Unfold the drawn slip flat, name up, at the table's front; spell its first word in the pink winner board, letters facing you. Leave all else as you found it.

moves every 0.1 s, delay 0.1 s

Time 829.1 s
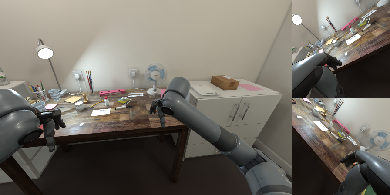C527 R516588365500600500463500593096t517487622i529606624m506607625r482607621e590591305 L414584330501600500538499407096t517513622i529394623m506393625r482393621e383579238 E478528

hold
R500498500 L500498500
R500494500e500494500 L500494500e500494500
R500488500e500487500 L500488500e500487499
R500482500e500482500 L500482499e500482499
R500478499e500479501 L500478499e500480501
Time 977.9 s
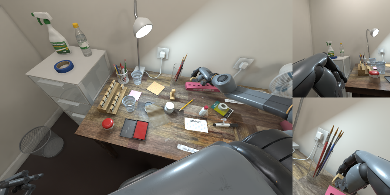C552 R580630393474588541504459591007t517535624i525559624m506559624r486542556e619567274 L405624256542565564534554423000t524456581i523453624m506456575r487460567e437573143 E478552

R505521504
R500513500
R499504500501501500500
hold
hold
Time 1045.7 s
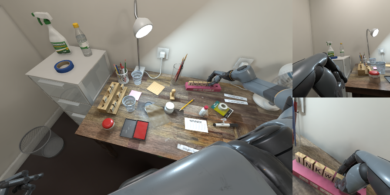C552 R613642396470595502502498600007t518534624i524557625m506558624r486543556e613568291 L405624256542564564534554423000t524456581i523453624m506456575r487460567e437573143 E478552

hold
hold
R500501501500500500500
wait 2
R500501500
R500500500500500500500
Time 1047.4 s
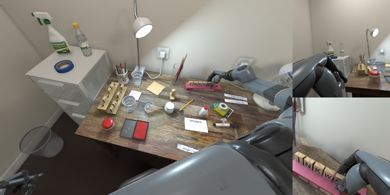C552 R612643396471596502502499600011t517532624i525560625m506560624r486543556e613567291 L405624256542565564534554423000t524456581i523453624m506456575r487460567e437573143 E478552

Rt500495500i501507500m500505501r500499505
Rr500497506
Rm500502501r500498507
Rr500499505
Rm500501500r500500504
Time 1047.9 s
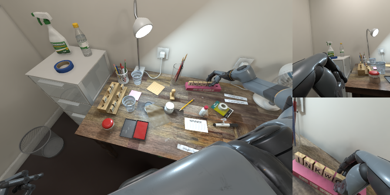C552 R612642396471596502502498600023t517527624i525567625m506565625r487540563e613567291 L405624256542565564534554423000t524456581i523453624m506456575r487460567e437573143 E478552

hold
Re501495503
Rr500500501e501489504
Re501486506
Re500486506
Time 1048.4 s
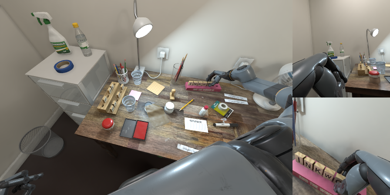C552 R612642396470596502502499600023t517527624i525567625m506566625r487540567e613563292 L405624256542565564534554423000t524456581i523453624m506456575r487460567e437573143 E478552

Re499486505
Re499487506
R499500500e499489506
Re499490506
Re498489507
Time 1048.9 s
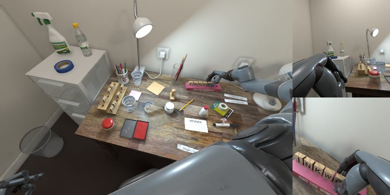C552 R612642396470595502502498600023t517527624i525567625m506566625r487540567e612557295 L405624256542565564534554423000t524456581i523453624m506456575r487460567e437573143 E478552

Re497488507
R500500500500499500500e496489508
Re496491506
Re496490507
R500499500e496490506
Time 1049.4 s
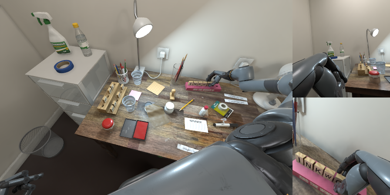C552 R612643396470595502501498600023t517527624i525567625m506566625r487540567e610551299 L405624256542565564534554423000t524456581i523453624m506456575r487460567e437573143 E478552

R500492500e499488502
R498483500e502487497
R490476496500499499500e505479490
R478473489500496499500
R466477483501493500500
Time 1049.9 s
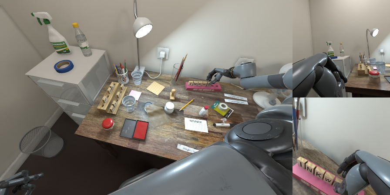C552 R609635395471596502500498600023t517527624i525567625m506566625r487540567e611541296 L405624256542565564534554423000t524456581i523453624m506456575r487460567e437573143 E478552

R458486479501492499500
R454492477501491499500
R453493477501491500500
R453494476501491499500
R453493476501491499500
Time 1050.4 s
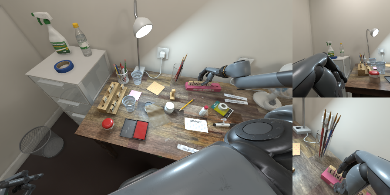C552 R583627381473596499483496598023t517527624i525567625m506566625r487540567e614530288 L405624256542565564534554423000t524456581i523453624m506456575r487460567e437573143 E478552

R453493476501491499500
R453492477501490499500
R455493478501491500500
R457495480501492500500
R457495482502491499500
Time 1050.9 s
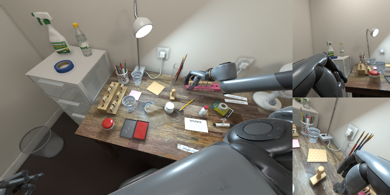C552 R560624370475597497468495594023t517527624i525567625m506566625r487540567e614527286 L405624256542565564534554423000t524456581i523453624m506456575r487460567e437573143 E478552

R453495484502490499500
R450495487501490499500
R448496490501490499500e493508518
R448496493501490499500
R440495496502488499500
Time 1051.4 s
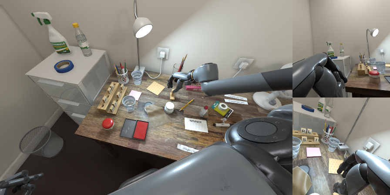C552 R535622363478597496452493588023t517527624i525567625m506566625r487540567e611531293 L405624256542565564534554423000t524456581i523453624m506456575r487460567e437573143 E478552

R443496499502489498500
R447497501502490498500
R447496502502489499500
R447496502502489499500
R447497503502489499500
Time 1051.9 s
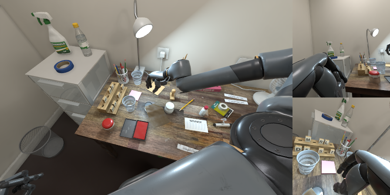C552 R501620363482598494432492573023t517527624i525567625m506566625r487540567e598536312 L405624256542565564534554423000t524456581i523453624m506456575r487460567e437573143 E478552

R448499506502489499500
R448500509502488499500e457499530
R449502513503487498500
R452503516503486498500
R458505517502486498500
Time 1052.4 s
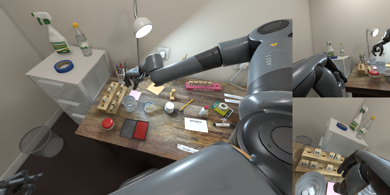C552 R475621367486599494418492557023t517527624i525567625m506566625r487540567e573535328 L405624256542565564534554423000t524456581i523453624m506456575r487460567e437573143 E478552

R463504519503488499500e446488513
R466504521503489499500e454501509
R469505520502489498500e466520507
R469506519502488498500
R468508520503487499500
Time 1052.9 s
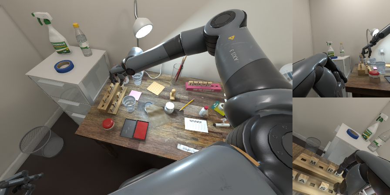C552 R455624378491599495407493536023t517527624i525567625m506566625r487540567e549541333 L405624256542565564534554423000t524456581i523453624m506456575r487460567e437573143 E478552

R469511519502488499500
R479515512501492499500
R491515505
R499509503
hold
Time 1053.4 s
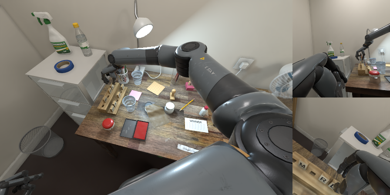C552 R444631384493600495402494521023t517527624i525567625m506566625r487540567e536555331 L405624256542565564534554423000t524456581i523453624m506456575r487460567e437573143 E478552

R501500501501500500500
hold
hold
hold
R501504500
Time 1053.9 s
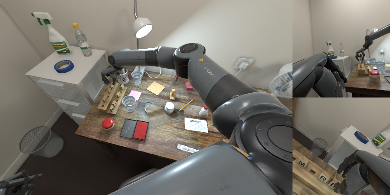C552 R444631384493600496402494521023t517527624i525567625m506566625r487540567e536555331 L405624256542565564534554423000t524456581i523453624m506456575r487460567e437573143 E478552

R500509501
R500512500
R500512500
R500511500
R500509500
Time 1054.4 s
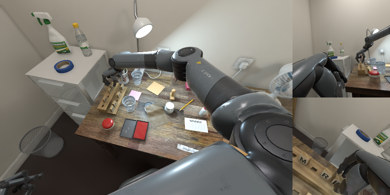C552 R444636385493600496402494521023t517527624i525567625m506566625r487540567e534559330 L405624256542565564534554423000t524456581i523453624m506456575r487460567e437573143 E478552

R500505500
R500502500
hold
hold
Rt500504500i500495500m500496500
Rt500506500i499493500m500494500
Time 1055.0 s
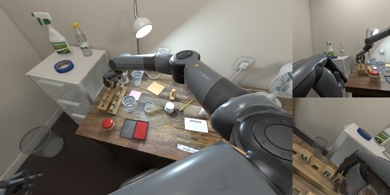C552 R444638385493600496402494521022t517527624i525566625m506566625r487540567e534560330 L405624256542565564534554423000t524456581i523453624m506456575r487460567e437573143 E478552

Ri499493500m500494500
Rt499505499i499492499m500494499
Rt499505499i499492499m500494499
Rt499500500i500495500m500494500
Rt501505499i500498499m500499499r500500499
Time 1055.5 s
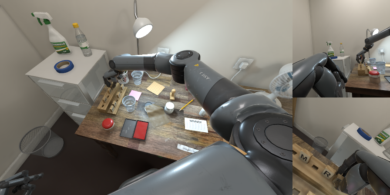C552 R444638385493600496402494521009t516532624i524557626m506557625r487540567e534560330 L405624256542565564534554423000t524456581i523453624m506456575r487460567e437573143 E478552

Rt502511497i500496498m500498498r500500497
Rt502516495i500495497m500496497
Rt502514495i499493497r500500497
Ri499492497m500494497r500500497
Rt501512496i499491497r500500497e503505499
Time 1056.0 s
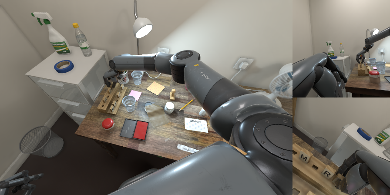C552 R444638385493600496402494521007t517534623i524558625m506558624r487540563e534560330 L405624256542565564534554423000t524456581i523453624m506456575r487460567e437573143 E478552

Rr500500497e506514498
R500500500e506520496
Rm500494498r500501497e505523494
Re503523493
R499500499e501523491
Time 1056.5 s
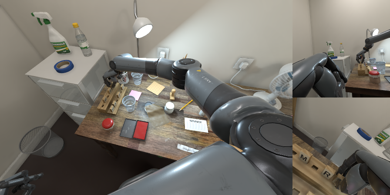C552 R444638385493600496402494521007t517534623i524557625m506558624r487541559e536570327 L405624256542565564534554423000t524456581i523453624m506456575r487460567e437573143 E478552

R499499500r500501498e498522490
R500499500500500501500e496521490
R500500500e495520489
Re492519488
Re489518487
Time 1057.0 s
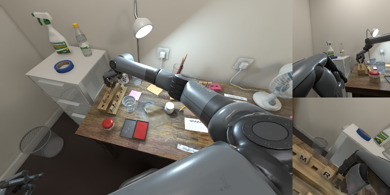C552 R444638385492600496402493521007t517534623i524557625m506558625r487542556e534582322 L405624256542565564534554423000t524456581i523453624m506456575r487460567e437573143 E478552

R500498500e489514489
R500492500e495507495
R500486500
R500480500
R503477498500501500500
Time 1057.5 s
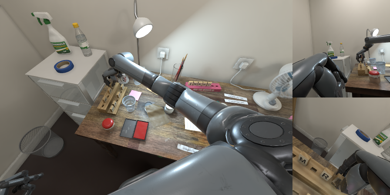C552 R444634385493600496402494521007t517534623i524557625m506558625r486542556e532585319 L405624256542565564534554423000t524456581i523453624m506456575r487460567e437573143 E478552

R513474492501505501500
R524476485501509502500
R536483478501513504500
R543490474502515505500
R546494473502516505500
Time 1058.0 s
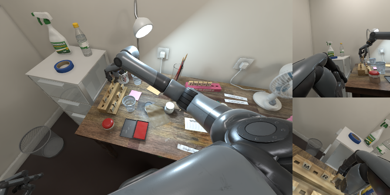C552 R456622377488599500407489536007t517534623i524557625m506558625r487542556e555597313 L405624256542565564534554423000t524456581i523453624m506456575r487460567e437573143 E478552

R547495474501516505500
R548496477501516504500
R549497481501515504500
R551499485501513504500
R552501489501512503500
